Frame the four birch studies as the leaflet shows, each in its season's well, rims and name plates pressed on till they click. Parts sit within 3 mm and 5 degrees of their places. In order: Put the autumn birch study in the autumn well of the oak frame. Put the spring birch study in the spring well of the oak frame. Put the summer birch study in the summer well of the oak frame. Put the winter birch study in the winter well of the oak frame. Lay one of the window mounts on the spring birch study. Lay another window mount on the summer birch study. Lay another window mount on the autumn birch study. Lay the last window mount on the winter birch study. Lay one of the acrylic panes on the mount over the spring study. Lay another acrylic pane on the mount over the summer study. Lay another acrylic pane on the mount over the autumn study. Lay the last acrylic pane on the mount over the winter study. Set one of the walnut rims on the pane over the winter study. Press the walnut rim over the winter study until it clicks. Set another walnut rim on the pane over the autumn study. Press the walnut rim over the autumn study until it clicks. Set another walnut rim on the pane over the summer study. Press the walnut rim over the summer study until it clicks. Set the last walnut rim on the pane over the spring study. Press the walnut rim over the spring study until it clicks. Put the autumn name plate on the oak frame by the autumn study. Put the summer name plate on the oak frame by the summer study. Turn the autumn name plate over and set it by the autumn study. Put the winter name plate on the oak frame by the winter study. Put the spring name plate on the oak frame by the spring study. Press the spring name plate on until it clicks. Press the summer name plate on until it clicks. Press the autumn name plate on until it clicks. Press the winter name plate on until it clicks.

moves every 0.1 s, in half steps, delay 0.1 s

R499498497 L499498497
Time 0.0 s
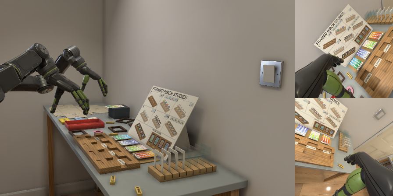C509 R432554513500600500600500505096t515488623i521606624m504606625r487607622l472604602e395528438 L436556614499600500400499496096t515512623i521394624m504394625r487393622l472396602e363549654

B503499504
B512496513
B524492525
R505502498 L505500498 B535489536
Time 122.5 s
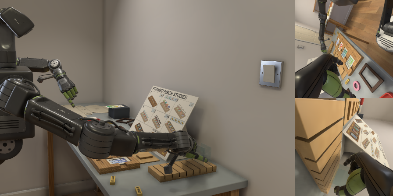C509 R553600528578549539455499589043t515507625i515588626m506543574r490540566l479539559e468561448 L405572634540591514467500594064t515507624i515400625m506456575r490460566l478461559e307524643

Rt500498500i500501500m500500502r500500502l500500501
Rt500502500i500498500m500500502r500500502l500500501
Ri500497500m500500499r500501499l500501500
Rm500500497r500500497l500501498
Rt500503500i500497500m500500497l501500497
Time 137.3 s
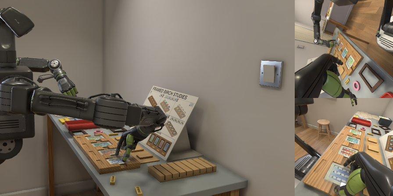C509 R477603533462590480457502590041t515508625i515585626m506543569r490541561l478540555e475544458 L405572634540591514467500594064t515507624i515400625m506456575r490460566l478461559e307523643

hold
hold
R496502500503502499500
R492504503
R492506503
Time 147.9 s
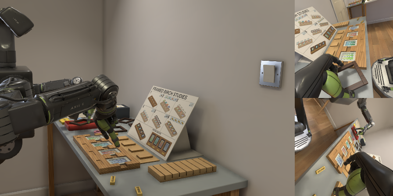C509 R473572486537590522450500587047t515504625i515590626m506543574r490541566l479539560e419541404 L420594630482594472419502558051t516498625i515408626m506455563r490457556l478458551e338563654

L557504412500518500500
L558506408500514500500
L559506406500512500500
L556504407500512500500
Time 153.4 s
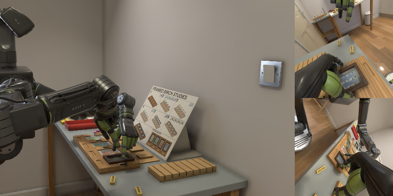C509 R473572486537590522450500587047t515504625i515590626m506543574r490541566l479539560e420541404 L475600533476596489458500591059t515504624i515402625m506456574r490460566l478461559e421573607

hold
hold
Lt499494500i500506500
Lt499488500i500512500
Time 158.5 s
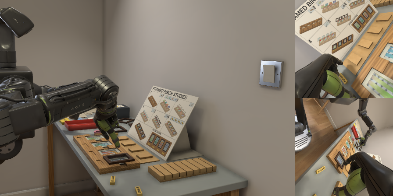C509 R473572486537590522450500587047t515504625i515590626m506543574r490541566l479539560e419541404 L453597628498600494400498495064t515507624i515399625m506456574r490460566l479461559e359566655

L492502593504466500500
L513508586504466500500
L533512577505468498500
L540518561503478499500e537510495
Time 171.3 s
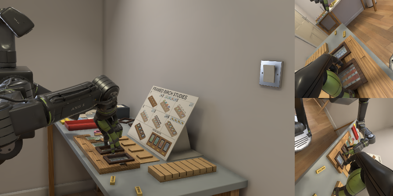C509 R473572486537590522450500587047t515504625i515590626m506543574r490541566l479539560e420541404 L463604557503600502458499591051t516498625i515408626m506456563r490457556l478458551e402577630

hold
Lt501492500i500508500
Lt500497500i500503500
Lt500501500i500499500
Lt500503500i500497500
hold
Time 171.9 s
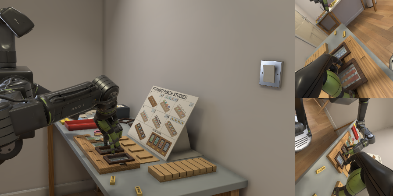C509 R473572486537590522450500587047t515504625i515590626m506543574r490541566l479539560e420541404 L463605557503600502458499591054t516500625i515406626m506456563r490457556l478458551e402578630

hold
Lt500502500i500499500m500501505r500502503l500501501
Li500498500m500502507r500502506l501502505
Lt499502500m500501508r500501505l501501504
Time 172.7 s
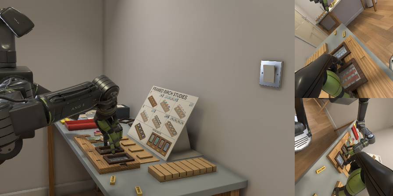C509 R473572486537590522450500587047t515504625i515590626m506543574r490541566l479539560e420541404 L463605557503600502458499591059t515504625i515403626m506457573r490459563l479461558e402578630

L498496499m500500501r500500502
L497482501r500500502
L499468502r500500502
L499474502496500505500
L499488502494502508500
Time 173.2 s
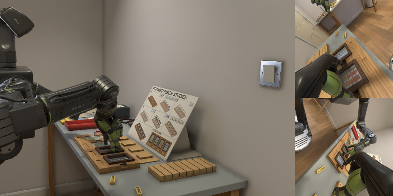C509 R473572486537590522450500587047t515504625i515590626m506543574r490541566l479539560e420541404 L463601557504600502458499591059t515504625i515403626m506457574r490459565l478461559e403576630

hold
L499496502499500502500
hold
Lt500489500i500511500
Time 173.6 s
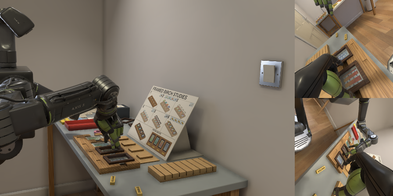C509 R473572486537590522450500587047t515504625i515590626m506543574r490541566l479539560e420541404 L463600557500600500458500591059t515504625i515403626m506457574r490459566l478461559e404575630

hold
Lt500490500i500510500
Lt500498500i500503500
Lt501479498i501521498m500500498r500500498l501500499
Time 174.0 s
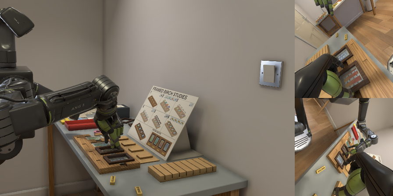C509 R473572486537590522450500587047t515504625i515590626m506543574r490541566l479539560e420541404 L463600557499600500458500591043t515493625i515414626m506457574r490459566l478461559e404575630

Lt500498500i500503500m500500501r500501500l501500500
Lt500501500i500500499m500500501
Lt499507500i499491500m500500501r500500501
Lt500502500
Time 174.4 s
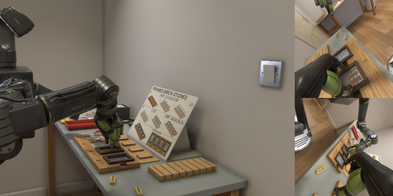C509 R473572486537590522450500587047t515504625i515590626m506543574r490541566l479539560e420541404 L463600557499600500458500591033t515487625i515421625m506457574r490460565l479461559e404575630

hold
L497504501
L497512501
L497518501
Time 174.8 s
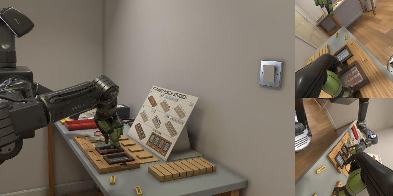C509 R473572486537590522450500587047t515504625i515590626m506543574r490541566l479539560e420541404 L463600557499600500458500591037t515489625i515417625m506457574r490460566l479461559e404576630

L499522502
L499522502
L498526504
L498528504
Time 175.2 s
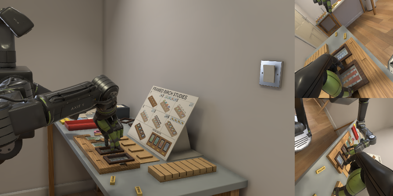C509 R473572486537590522450500587047t515504625i515590626m506543574r490541566l479539560e420541404 L463602557500600500458500591038t515490625i515418625m506457574r490460566l479461559e403577630

Lt500499500
L497528505t500498500i501499501
Li501498501
hold
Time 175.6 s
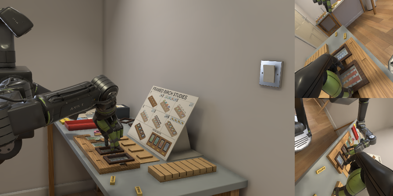C509 R473572486538590522450500587047t515504625i515590626m506543574r490541566l479539560e419541404 L463603557501600500458500591038t515491624i515418625m506457574r490460566l479461559e403577630

L497520505t499500500i501495500
L498506504
L495492515501496503500t499512500i501484500
L491480538499490502500t499519500i501476498
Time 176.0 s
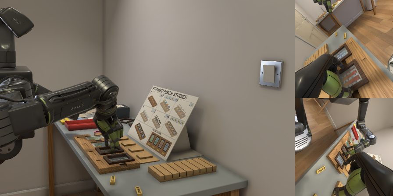C509 R473572486537590522450500587047t515504625i515590626m506543574r490541566l479539560e419541404 L463602557500600500458500591039t515490624i515415625m506457574r490460566l479461559e403577630

L486476564500482500500t500515500i500485499
L480486586500474500500i500497500
L479494598498470499500t501500500i499504501e430488556
L481494603498470499500
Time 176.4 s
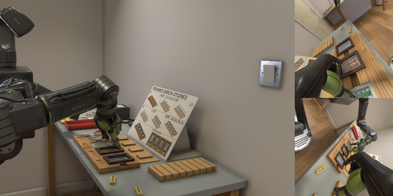C509 R473572486537590522450500587047t515504625i515590626m506543574r490541566l479539560e420541404 L460599573499600500444500583066t514507624i516397625m506457574r490460566l479461559e395575638

L479494607500468500500
L478496604500468500500
L479496607500468500500
L477494606500468500500
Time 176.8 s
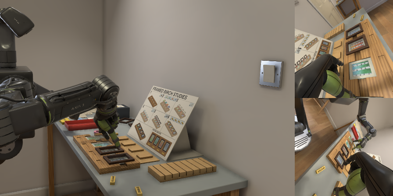C509 R473572486537590522450500587047t515504625i515590626m506543574r490541566l479539560e419541404 L456599596500600499426501567062t515506625i515403626m506457574r490460566l479461559e378572648

L477494606500468500500
L480496605500468500500
L480496605500468500500
L479496607500468500500
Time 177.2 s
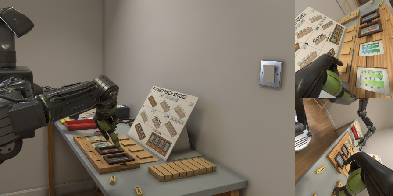C509 R473572486537590522450500587047t515504625i515590626m506543574r490541566l479539560e419541404 L452598619500600498411501546062t515506625i515403626m506457574r490460566l479461559e363567654

L479496607500468500500
L484494605500466500500
L498496603500466500500
L517500601500464500500
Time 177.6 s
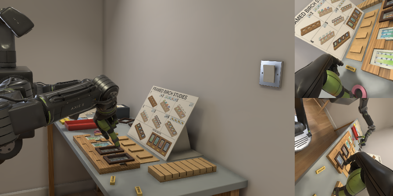C509 R473572486537590522450500587047t515504625i515590626m506543574r490541566l479539560e419541404 L448597642501600498403501522062t515506625i515403626m506457574r490460566l479461559e351562657

L541502592500464500500
L565504579500464500500
L581506568502466501500e584510490
L586508562502468501500
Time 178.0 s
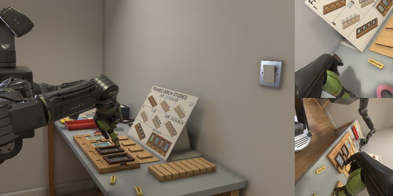C509 R473572486537590522450500587047t515504625i515590626m506543574r490541566l479539560e419541404 L459598661501600497400501496062t515506625i515403626m506457574r490460566l479461559e358563656

L588508558503470499500
L587510556503472499500
L578510550503476499500
L566514542503482499500
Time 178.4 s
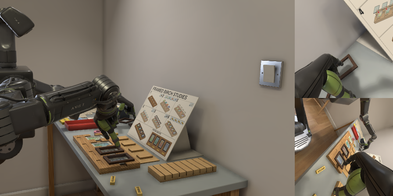C509 R473572486537590522450500587047t515504625i515590626m506543574r490541566l479539560e419541404 L478600675501600497404500474062t515506625i515403626m506457574r490460566l479461559e379564651

L553514533503490499500
L538512522502496501500
L523508513503498499500
L511502505
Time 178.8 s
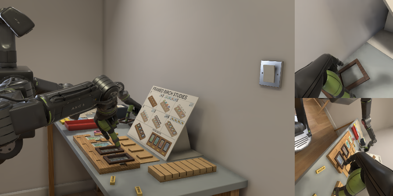C509 R473572486537590522450500587047t515504625i515590626m506543574r490541566l479539560e419541404 L489604681500600498406500467062t515506625i515403626m506457574r490460566l479461559e396560645

hold
L498496499500500500500
L498498499
hold
hold
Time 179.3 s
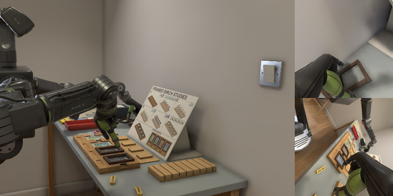C509 R473572486537590522450500587047t515504625i515590626m506543574r490541566l479539560e419541404 L489604682501600498406500466062t515506625i515403626m506457574r490460566l479461559e398559643

hold
L502510496501502498500
L505522494
L504528495500502500500
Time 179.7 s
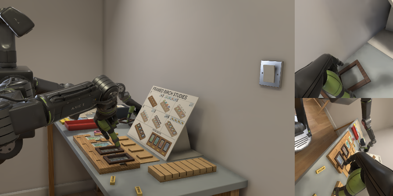C509 R473572486537590522450500587047t515504625i515590626m506543574r490541566l479539560e419541404 L490606681501600499405501467062t515506625i515403626m506457574r490460566l479461559e398560643

L501526498
L499516497
hold
hold
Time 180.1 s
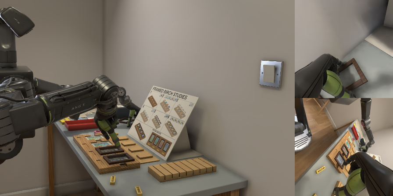C509 R473572486537590522450500587047t515504625i515590626m506543574r490541566l479539560e419541404 L491610680501600498405501468062t515506625i515403626m506457574r490460566l479461559e399562641

Lt500495500i500501499
Lt500490500i500507499
hold
Lt500497499
Lt500498500i500496500
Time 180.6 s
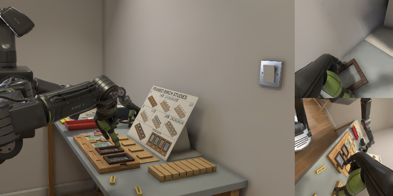C509 R473572486537590522450500587047t515504625i515590626m506543574r490541566l479539560e419541404 L491610680501600498405501468053t515500624i515408626m506457574r490460566l479461559e399562642

Lt500494501i500501502m500500497r500500498l500500498
Lt500490502i500507503r500500497
Lt500487500i500513500m500500497r500500497l500500497
Li501512500m500500497r500500497
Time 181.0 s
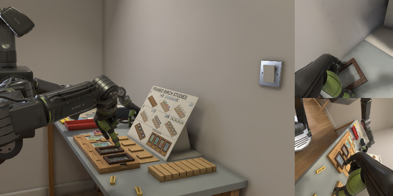C509 R473572486537590522450500587047t515504625i515590626m506543574r490541566l479539560e419541404 L491610680501600498405501468051t515497625i515405627m506457572r490460564l479460558e399562642

Lt500488500m500500497r500500497l501499498
Lm500500497r500500497l501499498
L497496501m500500497r500500497l500499498
L497482501t501488500m500500497l500500498
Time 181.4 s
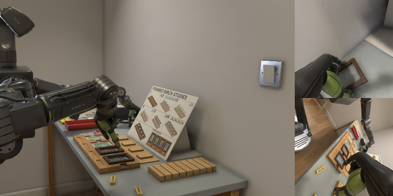C509 R473572486537590522450500587047t515504625i515590626m506543574r490541566l479539560e419541404 L491610680501600498405501468050t515497625i515407626m506456569r490460561l479460555e399562642

L496468500500502500500m500500497r500499497l500500498
L481462489500508500500
L460464472500516500500i500511501m500499498l500499498
L436472462501526498500e414520542
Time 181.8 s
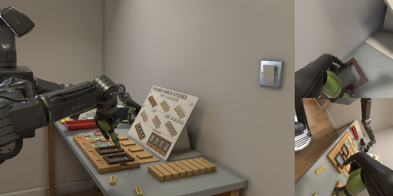C509 R473572486537590522450500587047t515504625i515590626m506543574r490541566l479539560e419541404 L489605680501600499404501471050t515496625i515406626m506456565r490459557l479459553e396561644

L422482450503534499500m500499498r499499499e404516541
L413488444502538501500
L412486442499540502500
L413486440499540502500r500498499
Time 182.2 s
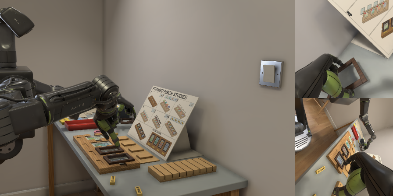C509 R473572486537590522450500587047t515504625i515590626m506543574r490541566l479539560e419541404 L474601670502600501400502493051t515496625i515406626m506455563r490458556l478459551e376565652

L416486439500538500500
L422488435500540500500
L434490429499540502500
L453492421499538502500
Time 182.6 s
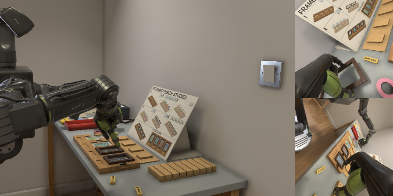C509 R473572486537590522450500587047t515504625i515590626m506543574r490541566l479539560e419541404 L455598657502600501403501522051t515496625i515406626m506455563r490457556l478458551e358564656

L472496412499538502500
L490500403499540502500
L502502395499540502500e530512496
L510502392500538500500
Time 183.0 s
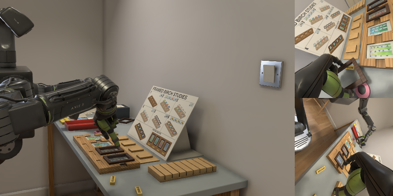C509 R473572486537590522450500587047t515504625i515590626m506543574r490541566l479539560e419541404 L448597638501600502413500550051t515496625i515406626m506455563r490457556l478458551e354564656

L512504393500538500500
L512504393500538500500
L512502393499538502500
L511502395499538502500
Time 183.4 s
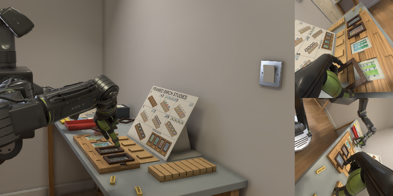C509 R473572486537590522450500587047t515504625i515590626m506543574r490541566l479539560e420541404 L450598614502600502431500573051t515496625i515406626m506455563r490457556l478458551e365568653

L510504399500536500500
L507506413500528500500
L502510428500522500500
L497516450498514499500
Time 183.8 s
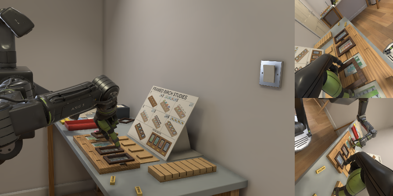C509 R473572486537590522450500587047t515504625i515590626m506543574r490541566l479539560e420541404 L452599592501600502453499588051t515496625i515406626m506455563r490457556l478458551e379573648

L494518471
L493512486
hold
hold
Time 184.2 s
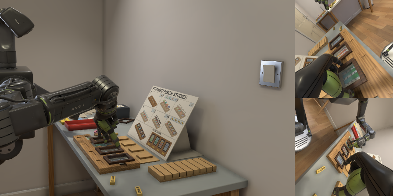C509 R473572486537590522450500587047t515504625i515590626m506543574r490541566l479539560e420541404 L451603584502600501458500591051t515496625i515406626m506455563r490457556l478458551e382576645

hold
L496504498503498499500
L496508494504498500500
L495508491
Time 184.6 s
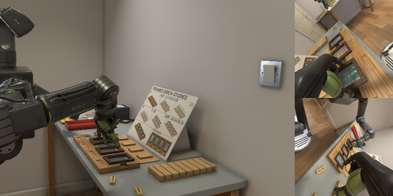C509 R473572486537590522450500587047t515504625i515590626m506543574r490541566l479539560e420541404 L451603584502600503457498591051t515496625i515406626m506455563r490457556l478458551e382576645

L496504494
L495504496
hold
hold
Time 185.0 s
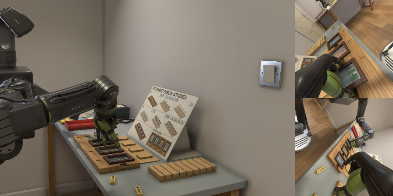C509 R473572486537590522450500587047t515504625i515590626m506543574r490541566l479539560e419541404 L451605582502600503457498590050t515496625i515406626m506455563r490457556l478458551e382577644

Lt501492500i500509501
Lt500497500i500503500
Lt500501500i500499500
Lt500503500i500497500
Lt500504500i500496500
hold
